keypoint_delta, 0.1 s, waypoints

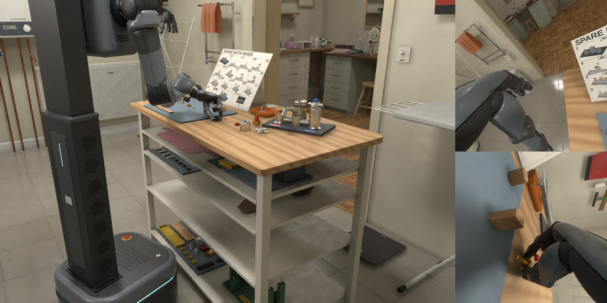R -52 419 1620, 25 76 -60, 96 -14 22, 5, tips 16 31 124, 25 61 126, 6 44 68, -13 41 61. L -316 71 2123, 0 100 0, -46 0 -89, 96, tips 17 13 122, 29 -106 123, 6 -107 125, -18 -107 121. Base. Camera 1288, 0 34 94, 100 1 0

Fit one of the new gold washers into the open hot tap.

R498478502503499500494500498t502506498i499492497m500500499r500500499 L499500501502501499502501499 B500500500
